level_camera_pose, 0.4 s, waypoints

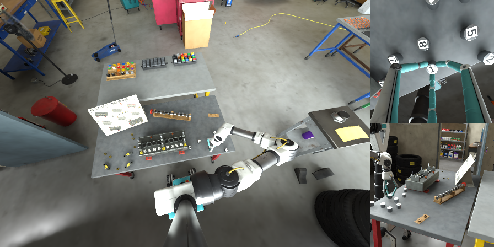R 227 1110 331, -9 100 -1, 63 5 -78, 27, tips 0 -19 199, 15 9 199, -20 12 199. Base. Camera 1144, 0 89 46, 100 1 0
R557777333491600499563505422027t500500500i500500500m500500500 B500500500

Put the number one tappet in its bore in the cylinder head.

R549763333491600499563504422013t500517494i478488491m524486491
